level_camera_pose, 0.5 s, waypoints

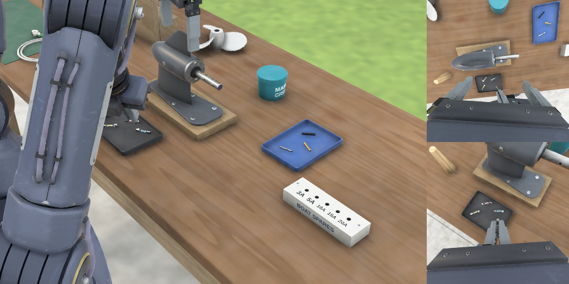R -173 662 966, 12 88 46, 97 1 -26, 5. L -73 523 1040, 0 100 0, 46 0 -89, 110. Camera 744, -1 60 80, 100 2 0
R457666492512588546597501474005 L482631510500600500546500411110

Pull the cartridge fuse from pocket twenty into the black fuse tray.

R450672502511587549597500478005
